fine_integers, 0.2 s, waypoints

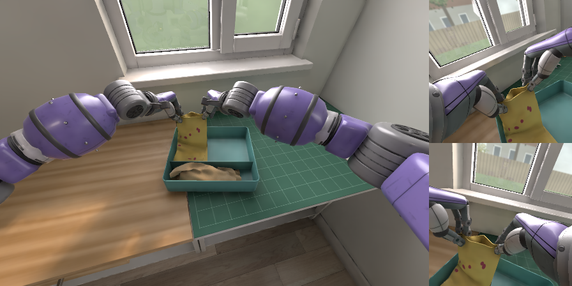R 658 56 170, 20 43 -88, 96 10 26, 0, tips 15 40 126, 21 54 127, 3 52 126, -13 47 121. L 641 144 169, 24 -29 -93, -96 4 -26, 0, tips 16 -36 125, 22 -50 125, 6 -48 126, -13 -47 122. Base. Head 2 45. Camera 168 3 515, 71 3 -71, 4 -100 0
65808,5642,17005,-19010,-22284,-7042,0,1480,4042,12576,2060,5413,12656,334,5229,12637,-1272,4729,12122,64136,14389,16921,20778,-22525,5929,0,1595,-3570,12488,2162,-4966,12547,649,-4759,12614,-1253,-4708,12187,0,0,0,364,7838

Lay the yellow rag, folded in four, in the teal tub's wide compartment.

66414,5563,16305,-19030,-22285,-7062,0,1704,6212,11789,1973,4041,12130,457,4592,12343,-1268,4757,12160,64740,14411,16322,20786,-22539,5959,51,1919,-7092,10733,1851,-2788,11454,473,-3622,11954,-1252,-4729,12186,-11,-17,0,341,7838
